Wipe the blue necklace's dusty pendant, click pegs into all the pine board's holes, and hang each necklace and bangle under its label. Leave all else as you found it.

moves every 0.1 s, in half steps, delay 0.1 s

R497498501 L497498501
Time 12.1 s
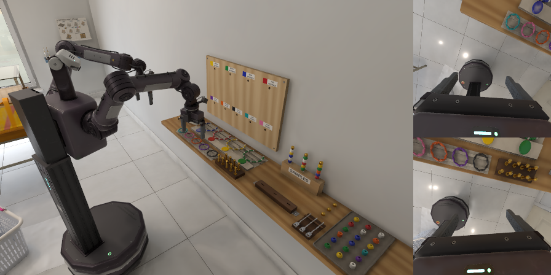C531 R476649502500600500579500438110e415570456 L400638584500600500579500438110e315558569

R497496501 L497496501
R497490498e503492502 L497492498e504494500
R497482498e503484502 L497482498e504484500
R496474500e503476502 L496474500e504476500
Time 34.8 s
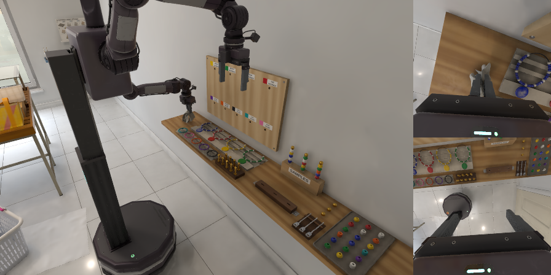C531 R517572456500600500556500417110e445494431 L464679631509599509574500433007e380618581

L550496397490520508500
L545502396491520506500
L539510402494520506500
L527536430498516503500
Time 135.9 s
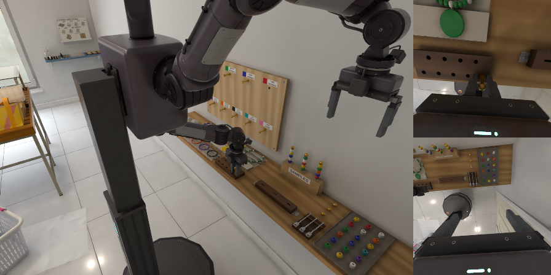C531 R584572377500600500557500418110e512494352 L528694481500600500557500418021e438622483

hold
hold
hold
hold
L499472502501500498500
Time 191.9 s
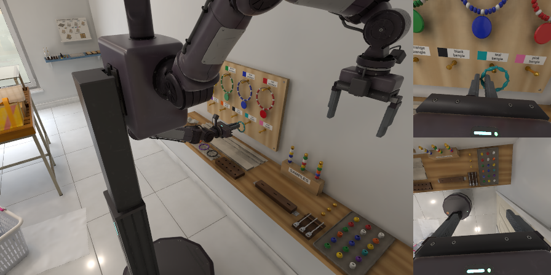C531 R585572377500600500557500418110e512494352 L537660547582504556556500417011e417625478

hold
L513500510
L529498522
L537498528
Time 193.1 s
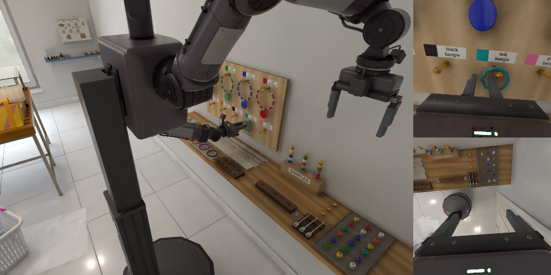C531 R584572377500600500557500418110e512494352 L547663554582504556557500418026e428624484

hold
hold
hold
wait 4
L469498481
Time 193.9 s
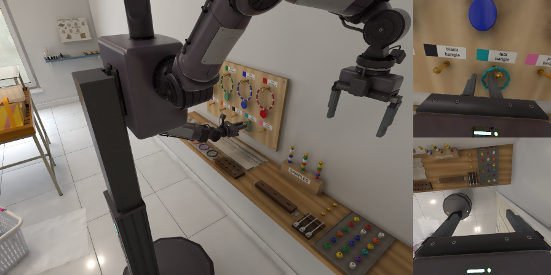C531 R584572377500600500557500418110e512494352 L547663554582504556557500418026e428624484

L440500468500498504500
L410514482492494521500
L393524506483490539500
L392534534475486552500
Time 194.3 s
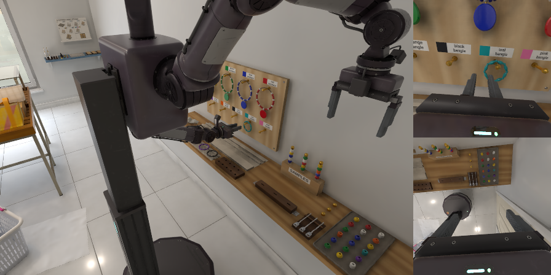C531 R585572377500600500557500418110e512494352 L536664550581511558558502419026e417625478

L401538557469484558500
L406538564465484556500
L402536564464486555500
L399534557463488552500
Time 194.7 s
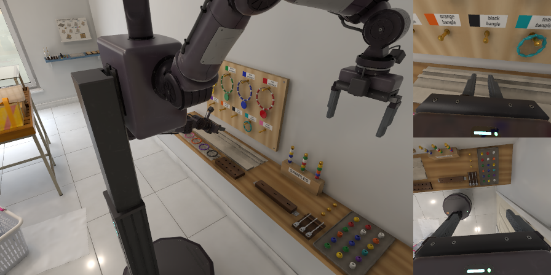C531 R584572377500600500557500418110e513494352 L513672560560555558564510424026e407624477

L396530553462490550500
L396524553461494544500
L396522553460496539500
L398522550460500534500
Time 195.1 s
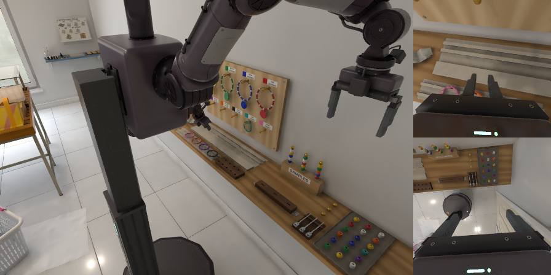C531 R584572377500600500557500418110e512494352 L491679573530586541565513425026e411624486

L401520547460506530500
L403518543461510525500
L412518540467512519500
L435526528476508516500
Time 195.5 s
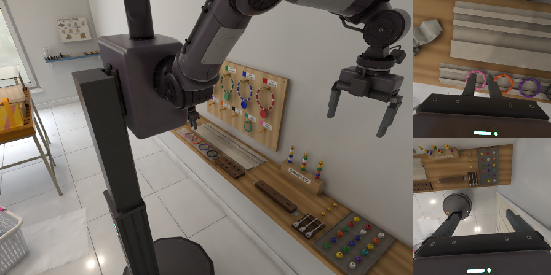C531 R585572377500600500557500418110e512494352 L469683583509599512560504420026e423624497

L462532516487502513500
L481522507
L494506501499498502500
L498498499
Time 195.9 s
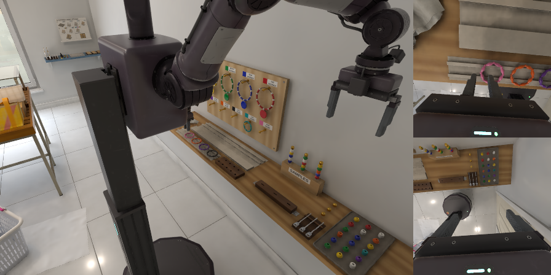C531 R584572378500600500557500418110e512494352 L460689588500600500557500418026e424622506

hold
hold
hold
L497518501
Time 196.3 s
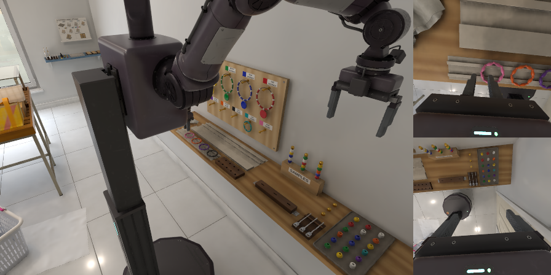C531 R584572377500600500557500418110e512494352 L460689588500600500558500418026e425622506

L498536499500502500500
L498540499
L497532501
L497518501
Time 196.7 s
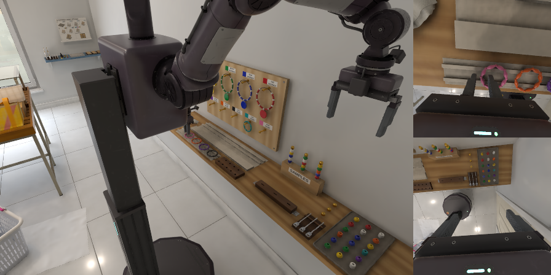C531 R584572377500600500557500418110e512494352 L460696588500600499557500418026e424621508

hold
hold
L498498499500500500474
hold
L498500499
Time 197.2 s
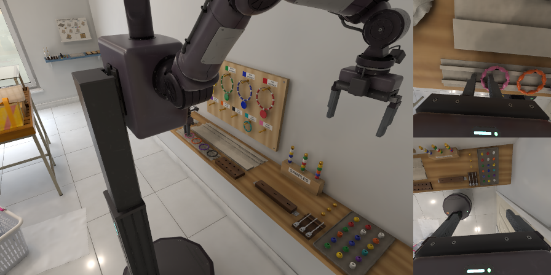C531 R584572377500600500557500418110e512494352 L460698588500600500557500418026e424621509

hold
hold
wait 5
L499500497
hold
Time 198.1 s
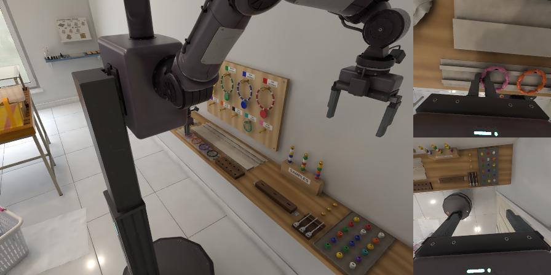C531 R584572377500600500557500418110e512494352 L460698588500600500557500418011e424621509

hold
hold
L500470500502500497500
L508440495507500493500
L534432479516494489500
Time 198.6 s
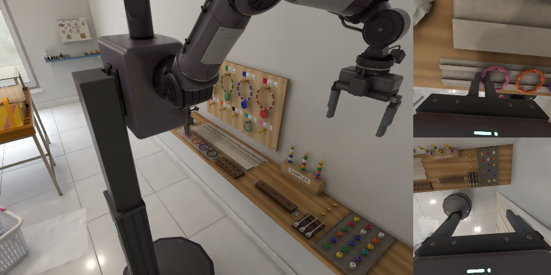C531 R584572377500600500557500418110e512494352 L460695588501600500557500418011e424621507

L564438457524486484500
L588454441527484484500
L599472432526486481500
L604482428525488475500e458502458
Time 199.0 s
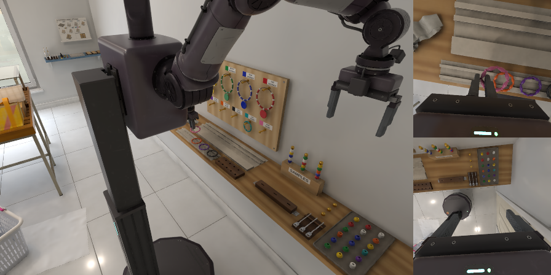C531 R584572377500600500557500418110e512494352 L473682580510598517564507423011e420624493

L605482426524488473500e460498470
L603478425524490468500e462498481
L601476424526492462500e469498486
L601474424526494457500e482498484
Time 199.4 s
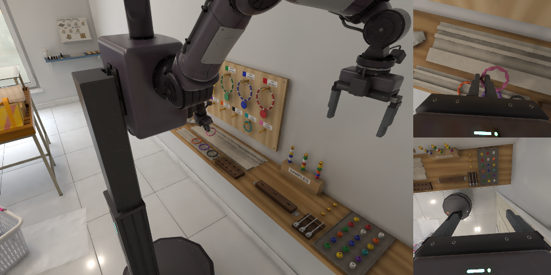C531 R584572377500600500557500418110e512494352 L496678563527589537572507431011e411624486

L601470424530498455500
L598470422533504454500
L597466419536508454500
L597462419541514453500
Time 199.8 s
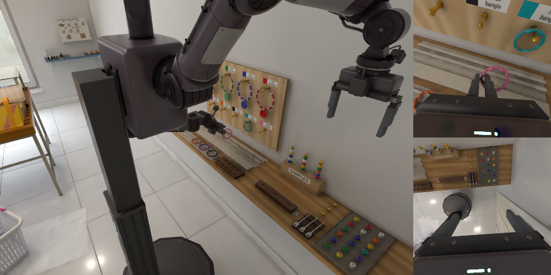C531 R584572377500600500557500418110e512494352 L519672546553565555574498432011e409624482

L595458418546518453500
L593458421546522456500
L590462431542524458500
L573474463528518470500
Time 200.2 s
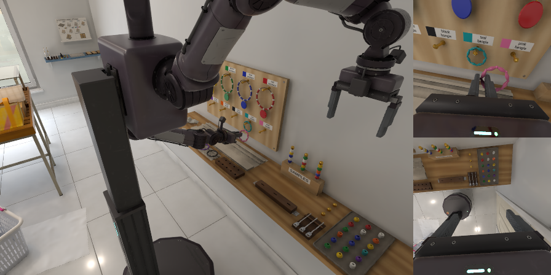C531 R584572377500600500557500418110e512494352 L541664527576523561563498423011e416625478

L554486493513508487500
L527492505503502495500
L505496503
hold
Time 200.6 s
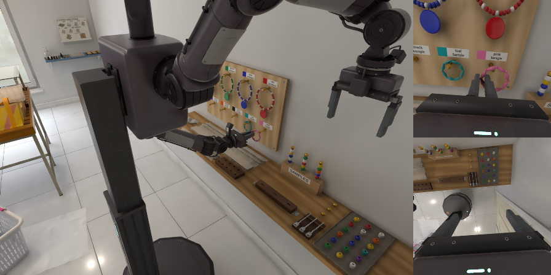C531 R585572377500600500557500418110e512494352 L554660523582504557557500418011e427624480

hold
hold
L499498502
L500498504
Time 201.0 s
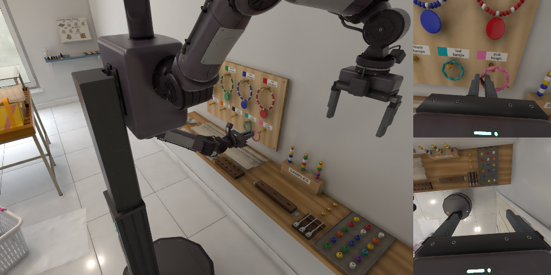C531 R584572377500600500557500418110e512494352 L553660523582504556557500418011e427624480

hold
L498498503
hold
hold
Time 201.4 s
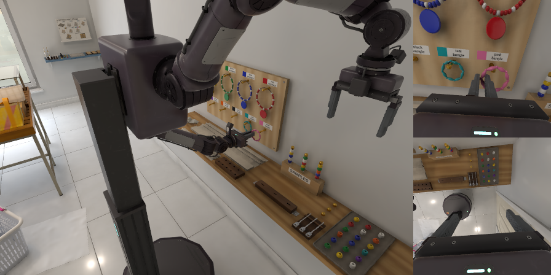C531 R585572377500600500557500418110e512494352 L554660523582504557557500418011e428624480

hold
L512498512
L527498521
L535498527
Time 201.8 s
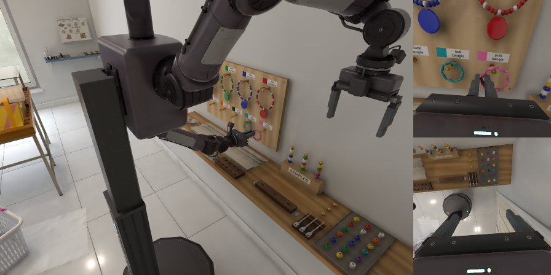C531 R584572377500600500557500418110e512494352 L556660525582504557557500418011e429624481

L536502525
L526510519
L513518510500500500515e534492514
L501512506e520494513
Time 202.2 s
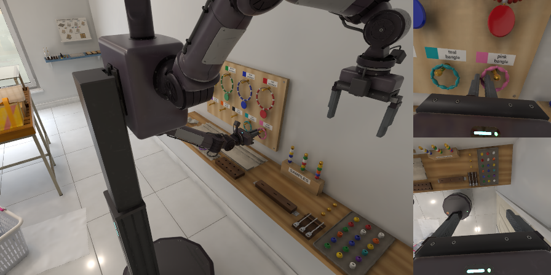C531 R585572377500600500557500418110e512494352 L563662530582504557557500418011e438622483

hold
hold
hold
hold
hold
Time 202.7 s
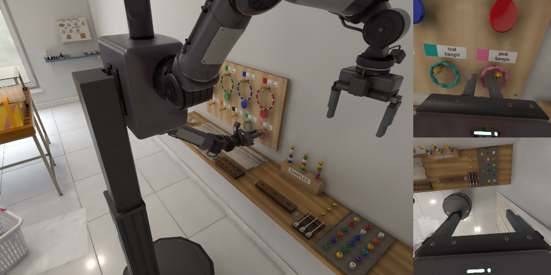C531 R584572377500600500557500418110e512494352 L563663530582504557557500418026e440622485

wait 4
L496498500
hold
hold
hold
L469500481
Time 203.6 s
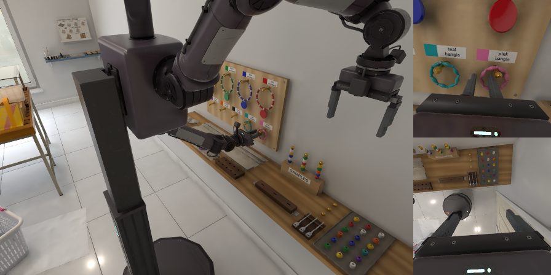C531 R584572377500600500557500418110e512494352 L563663530582504557557500418026e440622485

L439502469498498503500
L409512484487490520500
L390524510475482536500
L388534541466480547500
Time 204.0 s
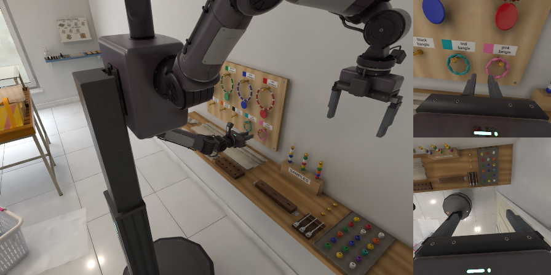C531 R584572377500600500557500418110e512494352 L549665527578517560561501421026e427624482

L395538564462480554500
L398538571458482556500
L396538570459486555500
L393534566458492552500
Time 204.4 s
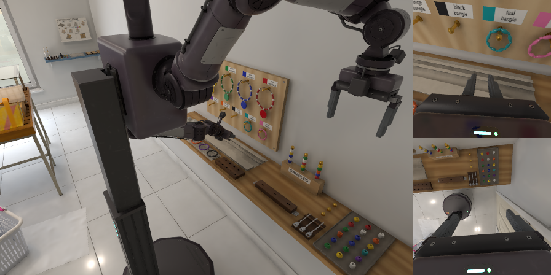C531 R584572377500600500557500418110e513494352 L525673540554562558570506429026e414624480

L392528565458494549500
L391524562461498544500
L391522562461504540500
L392520560463508533500
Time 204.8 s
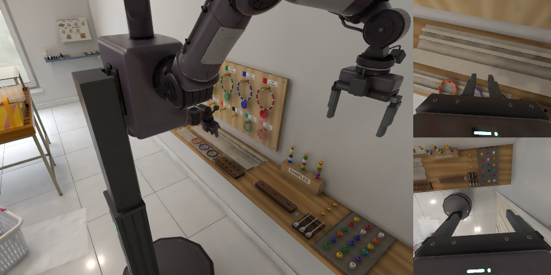C531 R584572377500600500557500418110e512494352 L501680554525590535569509428026e413625485

L394518557463512529500
L396518553466516524500
L406518550472516518500
L431526535480510513500
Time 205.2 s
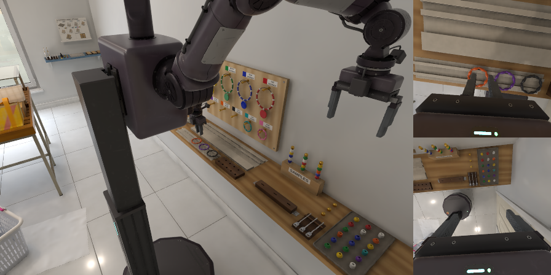C531 R585572377500600500557500418110e512494352 L479684566507599508559502420026e422625487

L459530521488502512500
L481520512
L493506503
hold
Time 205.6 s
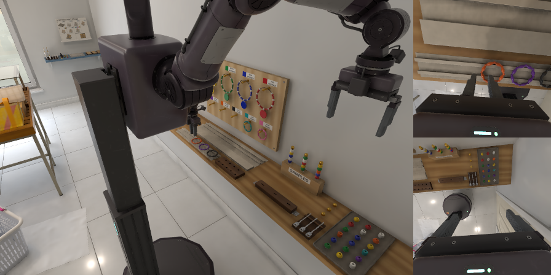C531 R584572377500600500557500418110e512494352 L471689570501600500557500418026e424624493

L498498499500500500500
hold
L499502502
L499518502
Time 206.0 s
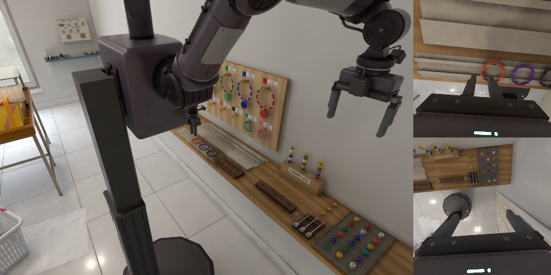C531 R584572377500600500557500418110e512494352 L471689570501600500557500418026e424624493

L499534502
L498540499
L498534499
L497520501
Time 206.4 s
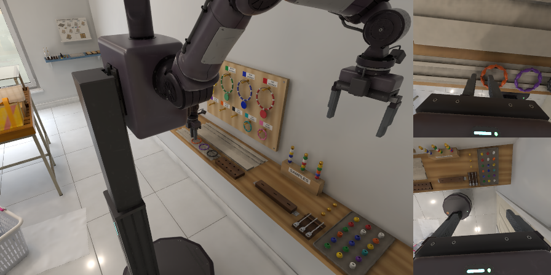C531 R584572377500600500557500418110e512494352 L472696570500600500557500418026e425624494

hold
hold
L498498499500500500474
hold
hold
